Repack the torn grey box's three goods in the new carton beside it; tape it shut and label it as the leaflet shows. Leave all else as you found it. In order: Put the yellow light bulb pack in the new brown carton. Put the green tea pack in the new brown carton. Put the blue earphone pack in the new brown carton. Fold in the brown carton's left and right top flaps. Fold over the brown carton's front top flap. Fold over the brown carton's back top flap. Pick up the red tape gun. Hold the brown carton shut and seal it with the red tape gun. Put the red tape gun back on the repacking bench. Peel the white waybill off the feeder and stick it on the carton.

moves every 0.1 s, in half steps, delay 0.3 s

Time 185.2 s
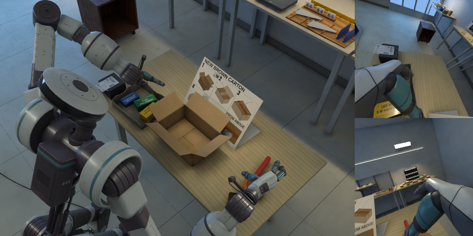C549 R582817452508556582595471510119t521486652i530630654m506630655e482879371 L464825596570568525564457436119t521514652i530370654m506370654e353723594

hold
R500494500e500492492 L500494500
R500484500e500476479 L500482500e488508508
R500470500e498460471 L500468500e481510514
R498456501e500448471 L498458501e481498512
R498444501502500499500e503442474 L501446502501500498500e481486506
R500442500e508442477 L500442500e480484504
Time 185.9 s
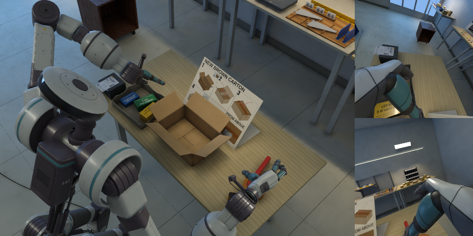C549 R582814452508556582595471510119t521486652i530630654m506630655e482877369 L464822596569568525564458436119t521514652i530370654m506370654e352723595

R502450499e504448484 L500448500e484482503
R502456499e499452490 L500456500e490478501
R500456500e498452492 L500456500e492476500
R500454500499500498500e497452490 L500454500e489474499
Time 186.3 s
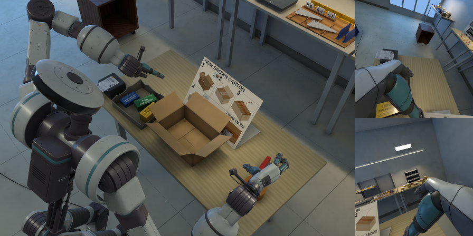C549 R582802452508555583595471510119t521486652i530630654m506630655e483865364 L464810596570567525564457436119t521514652i530370654m506370654e348721596

R499456498e496454493 L500456500e491474498
R498460499e496454493 L498460501e493476498
R500460500e496454493 L500460500e493478498
R500460500e496452493 L500462500e491482496
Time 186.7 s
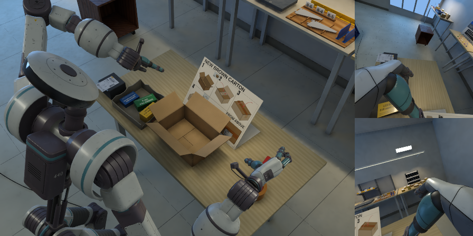C549 R582792452509555583595470510119t521486652i530630654m506630655e483854362 L464800596570567525564457436119t521514652i530370654m506370654e346716596

R500470500e491454492 L500472500e493488498
R500484500499500502500e485462492 L498488501e496496499
R500500500e488476489 L498504501499500502500e497518503
R500506500 L500508500e497520505
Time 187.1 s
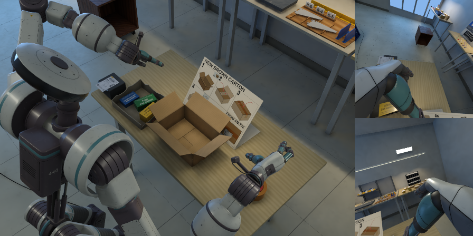C549 R582783452509555583595470510119t521486652i530630654m506630655e483843360 L464791596570567525564457436119t521514652i530370654m506370654e344711595

hold
hold
hold
B500500499
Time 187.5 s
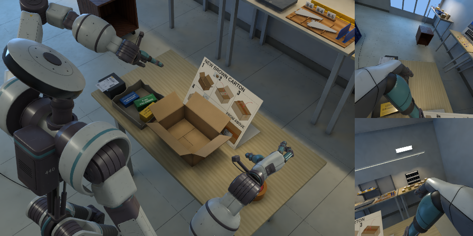C549 R582784452508556582595471510119t521486652i530630654m506630655e480838358 L464793596569568524564458436119t521514652i530370654m506370654e343713596

B496499490
L500498500 B490497474
B483495457
B479493447
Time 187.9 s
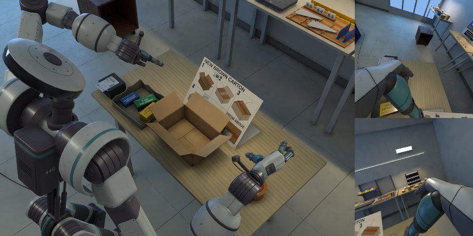C549 R582783451509556582595471510119t521486652i530630654m506630655e480838358 L464792596569568524564458436119t521514652i530370654m506370654e343713596

B479493448
B484495459
B491497478
hold
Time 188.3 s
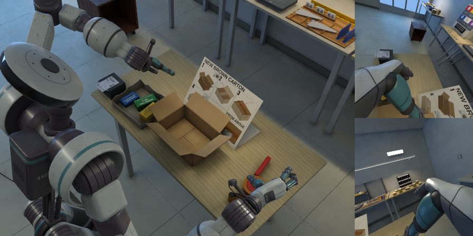C549 R579783418519556581596471497119t521486652i530630654m506630655e468838342 L482792577572568515555458428119t521514652i530370654m506370654e359713594

hold
hold
R501500498
hold
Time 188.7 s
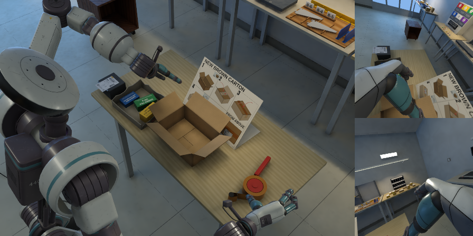C549 R576783405524556579595471492119t521486652i530630654m506630655e458838332 L488792568573568511551458425119t521514652i530370654m506370654e369713591

hold
hold
hold
L504498499494494495500t500498501i500502501m500502500
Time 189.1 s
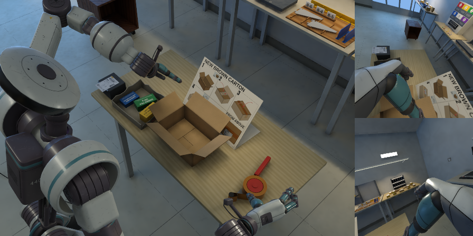C549 R576783404524556579595471492119t521486652i530630654m506630655e459838332 L488791568573568511551458425119t521514652i530370654m506370654e369713591

L507492494491488490500t500496501i500505501m500505500
L509488489487484485500t500496501i500504501
L513486488482480480500t500495501m500501500
L515486487479476479500t500499500m500501500
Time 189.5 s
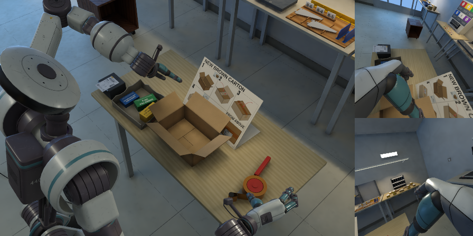C549 R577783405524556579595471492119t521486652i530630654m506630655e458838332 L488791568574566512552455428119t522512652i530372654m506371654e369713591

L515486487479476479500m500501500
L517484487479476479500i500501500
L515486487479476479500
L515486485481478478500
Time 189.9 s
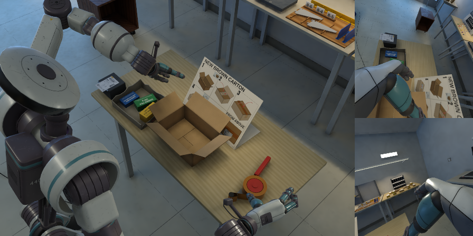C549 R576783404524556579595471492119t521486652i530630654m506630655e458838332 L491788565581557516555438443113t522508653i530375655m506374654e370715592

L515486487481478478500
L512486490480476481500
L507488494479476483500e500504500
L504490499479476483500
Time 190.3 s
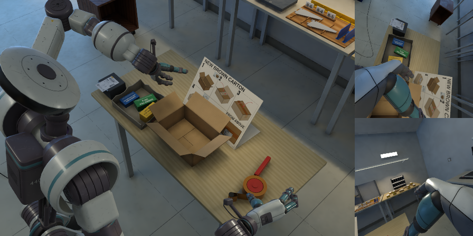C549 R576783404524556579595471492119t521486652i530630654m506630655e459838332 L496784562586545524551421466113t522509653i530376655m506375654e371719592

L501492502479474483500
L499494502479474483500
L499494502479474485500
L499492504479474485500
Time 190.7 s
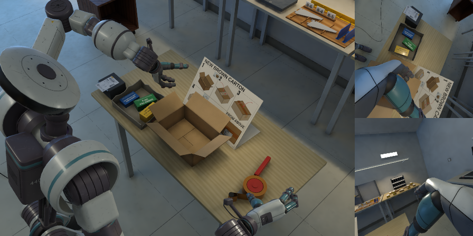C549 R577783404524556579595471492119t521486652i530630654m506630655e458838332 L497782562586539534544411489113t522509653i530376655m506375654e370721593

L499494504479474485500
L499494504479474483500
L499494504479474483500
L495494506479474485500
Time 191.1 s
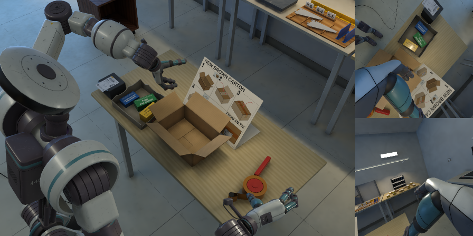C549 R576783404524556579595471492119t521486652i530630654m506630655e458838332 L496780563582535544535407509113t522509653i530376655m506375654e369724593

L493500506478472488500
L490502509478472488500e486508502
L489504514480472489500e482508503
L485506515480472489500e478512504
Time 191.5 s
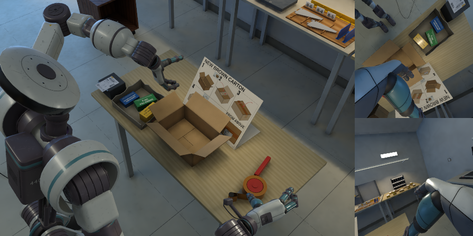C549 R576783404524556579595471492119t521486652i530630654m506630655e458838332 L495779565575535556518407533113t522509653i530376655m506375654e366728594

L485506513478472488500e480514502
L487508512478472488500
L487502514480472489500
L487508514478472490500
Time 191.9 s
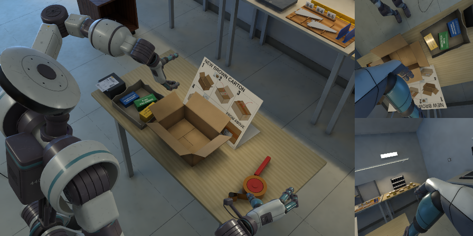C549 R577783404524556579595471492119t521486652i530630654m506630655e459838332 L492780568566538565504412548113t522509653i530376655m506375654e363729594

L487506514478472490500
L485506515478472490500
L484508515480472489500
L482512516480472489500
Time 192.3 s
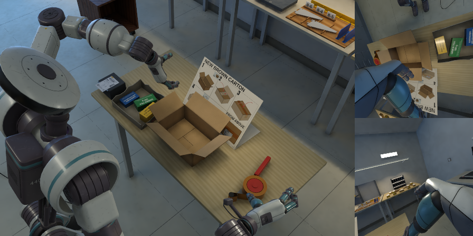C549 R577783404524556579595471492119t521486652i530630654m506630655e459838332 L489782571554545572482423561113t522509653i530376655m506375654e358733595

L480514516480470489500
L478516517479470492500e473508500
L478518517479472492500
L478516519481470491500
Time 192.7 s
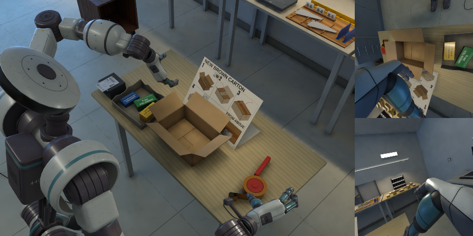C549 R576783404524556579595471492119t521486652i530630654m506630655e459838332 L485784574543551574465434566113t522509653i530376655m506375654e354736595

L476518519481470491500
L476518517479470492500
L476518517479470492500
L478518519481470491500
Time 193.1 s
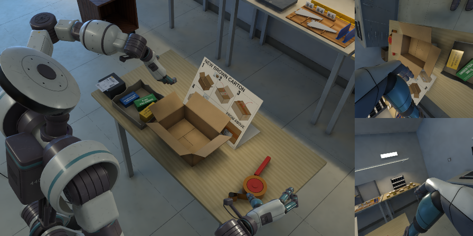C549 R576783404524556579595471492119t521486652i530630654m506630655e459838332 L479789579528562574443449564113t522509653i530376655m506375654e347739595

L476520519481470491500
L475518520481470491500
L473520520481470491500
L473522520481470491500e465506494
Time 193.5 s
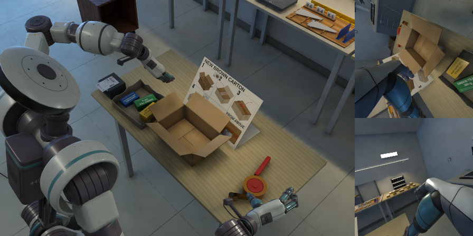C549 R576783404524556579595471492119t521486652i530630654m506630655e459838332 L474793582517570569428461558113t522509653i530376655m506375654e342742594

L469524522481470491500e462504492
L469522522481468493500
L469524522481468493500
L469522522483470490500
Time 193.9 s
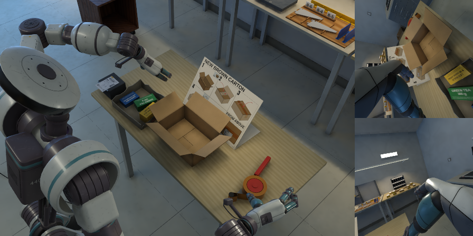C549 R576783404524556579595471492119t521486652i530630654m506630655e459838332 L468798586507579561414474544113t522509653i530376655m506375654e334744593

L467526522483468492500
L469526522483468492500
L469524522483468492500
L467524522483470490500
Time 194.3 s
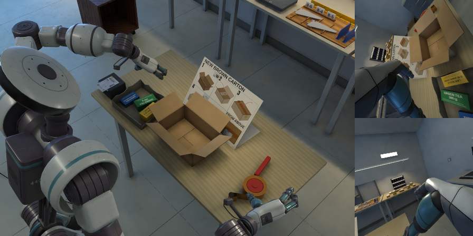C549 R577783404524556579595471492119t521486652i530630654m506630655e459838332 L460803590499587550404485525113t522509653i530376655m506375654e326746591

L465524525483468490500
L464524525483468492500
L461524524483468492500
L459524524485468492500
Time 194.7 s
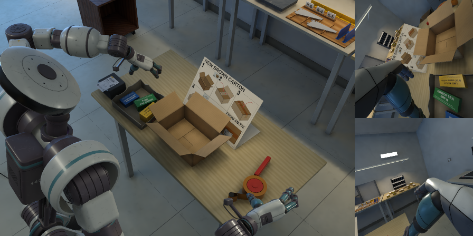C549 R577783404524556579595471492119t521486652i530630654m506630655e459838332 L453809594495593537400493503113t522509653i530376655m506375654e318748589

L459522524487466491500
L460524526487466491500
L460524526485468492500
L458524527485468492500
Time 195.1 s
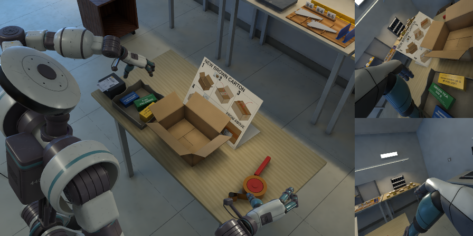C549 R576783404524556579595471492119t521486652i530630654m506630655e459838332 L445814599493597523402498479113t522509653i530376655m506375654e310749585

L459522524485466492500
L459524522487468491500
L462522521487470491500
L471518517490476495500
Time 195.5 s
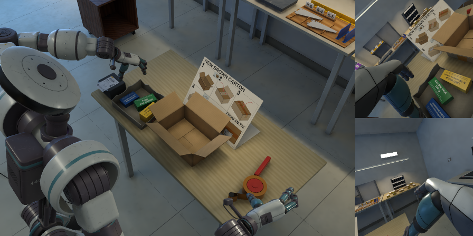C549 R576783404524556579595471492119t521486652i530630654m506630655e459838332 L436819604495599510411501455113t522509653i530376655m506375654e302748582

L481510514493484496500
L490506507
L497502503500498500500
hold
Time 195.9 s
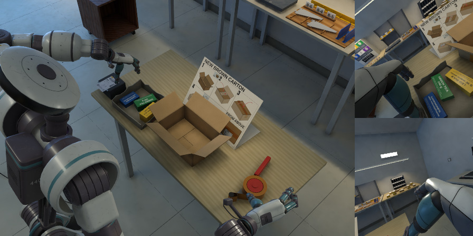C549 R576783404524556579595471492119t521486652i530630654m506630655e459838332 L429824608500600500423500437113t522509653i530376655m506375654e295747578

hold
Li500499500
Lt500504499i500493497m500498499
Lt500516494i500482491m500488494
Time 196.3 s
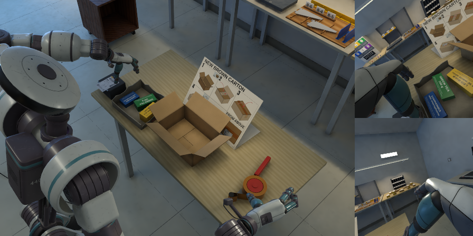C549 R577783404524556579595471492119t521486652i530630654m506630655e459838332 L428824608500600500423500436113t522509653i530376655m506375654e295747578

Lt499527486i500473484m500478488
Lt500529481i500473480m500470480
Lt499521483i500483486m500479485
Lt500509491i500490491
Lt500504495i500496496m500494495
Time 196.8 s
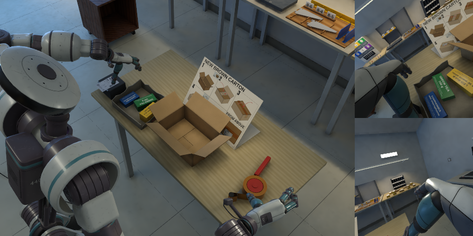C549 R576783404524556579595471492119t521486652i530630654m506630655e459838332 L428824608500600500423500436119t521529645i530354643m506359646e295747578

hold
Lt500501498
L501502498t500498500i500502502m500502502
L513510486500498500500t500494504i500506506m500506506
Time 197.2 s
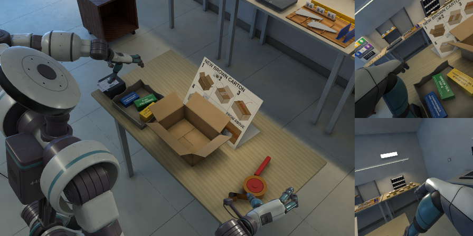C549 R576783404524556579595471492119t521486652i530630654m506630655e459838332 L428824608500600500423500436119t521544631i530341631m506341633e295747578

L528520473500496500500t500492509i500509509m500509509e527506515
L544532458500494500500t500490510i500511510m500511510
L554538449500492500500t500489509i500511509m500511509
L558546442500492500500t500489507i500512509m500511509
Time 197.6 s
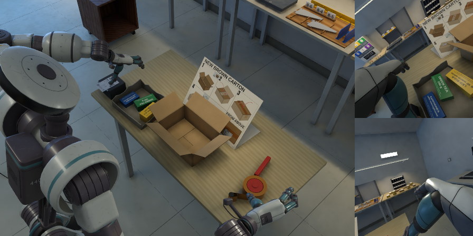C549 R576783404524556579595471492119t521486652i530630654m506630655e459838332 L430825606500600500424500435119t521541632i530344634m506344635e296748578

L562544440500492500500i500507504m500510507
L561544439500490500500i500506504m500506503
L561544439500490500500t500497501i500504503m500504502e580536525
L558542442500492500500t500498501
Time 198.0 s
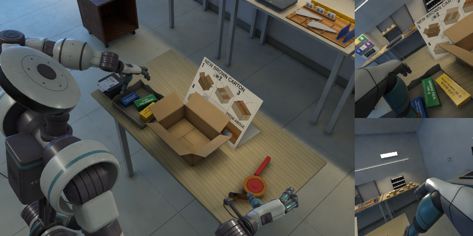C549 R577783404524556579595471492119t521486652i530630654m506630655e459838332 L442834595500600500428500431119t521528644i530358646m506357647e307752584

L554538449502494499500t500498502i500502501
L540530459500494500500t500499499i500506502m500503501
L525520472500496500500t500503498i500501500m500501500
L513510486t500498501
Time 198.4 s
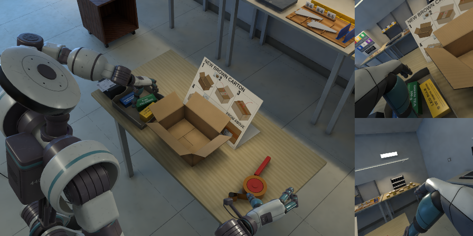C549 R577783404524556579595471492119t521486652i530630654m506630655e459838332 L455843583500600500433500426119t521523646i530362650m506362650e324761589

Lt500492503i500502500m500501500
Lt500485505i500507502m500503501
Lt500500501i500498499m500499500
L501504502t500505499
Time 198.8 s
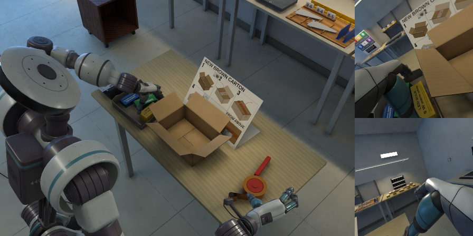C549 R577783404524556579595471492119t521486652i530630654m506630655e459838332 L460847577500600500434500425119t521523647i530364650m506364650e333766590

L499522502
L497542503i500498500
L497554503e510516497
L498554501500498500500
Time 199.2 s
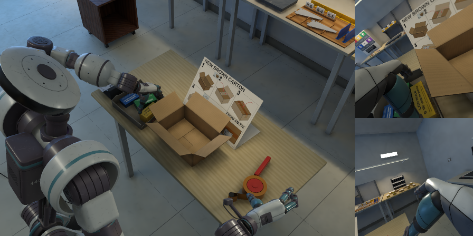C549 R576783404524556579595471492119t521486652i530630654m506630655e459838332 L460847578500600500434500425119t521519649i530364649m506363651e333766590

L500546500
L499538498
L500522500
hold
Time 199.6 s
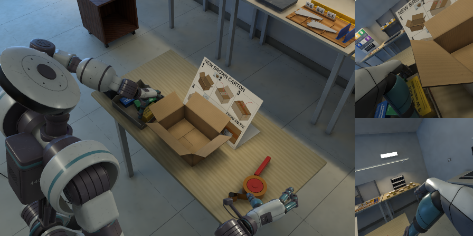C549 R576783404524556579595471492119t521486652i530630654m506630655e459838332 L459858578500600500435500424119t521521648i530363650m506363651e335770589

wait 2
Lt500498501i500504502m500501501
Lt500495503i500507504m500505503
Lt500491504i500510504m500508504
Lt500500499i500511503m500510503
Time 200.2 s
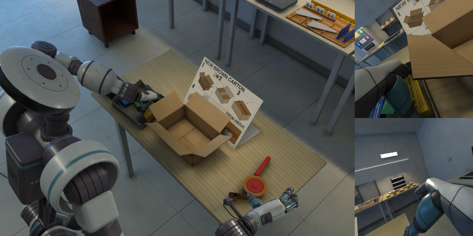C549 R576783404524556579595471492119t521486652i530630654m506630655e459838332 L459862578500600500435500424119t521521648i530363650m506363651e335772589

L500500500i500511501m500511501
Li500496499m500511500
Lt500503499m500511500
Lt500503499m500511500
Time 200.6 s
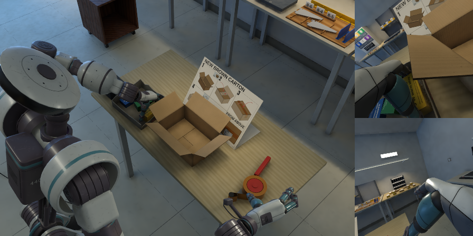C549 R576783404524556579595471492119t521486652i530630654m506630655e459838332 L459862578500600500435500424119t521515651i530373654m506370654e335772589

Lt500499500i500509502m500499500
Lt500492502i500515503m500498500
Lt500486504i500516503m500499500
Lt500487504i500511501m500503500
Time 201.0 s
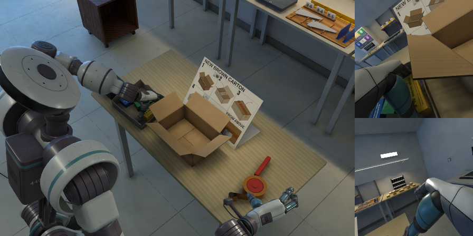C549 R576783404524556579595471492119t521486652i530630654m506630655e459838332 L459862578500600500435500424119t521520648i530369653m506384654e335772589

Lt500490503i500508500m500504500
Lt500491502i500508500m500504500
Lt500490502i500508500m500505500
Lt500492502i500510501m500506500
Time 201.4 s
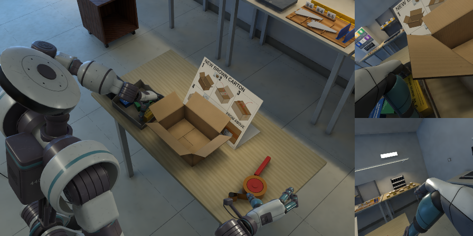C549 R576783404524556579595471492119t521486652i530630654m506630655e459838332 L459862578500600500435500424108t521512650i530384656m506384654e335772589

hold
hold
hold
L500478500
L500454500
